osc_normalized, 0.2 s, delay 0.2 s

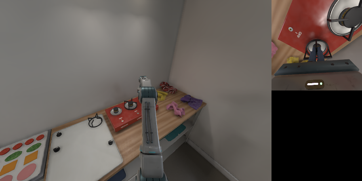R 665 -376 144, 13 -12 -98, 67 74 0, 5. Base. Camera 1 104 710, 74 -44 -51, -51 -86 0

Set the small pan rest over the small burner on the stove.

[0.003, 0.003, -0.038, 0.000, 0.000, 0.000, 0.99, 0.000, 0.000, 0.000]
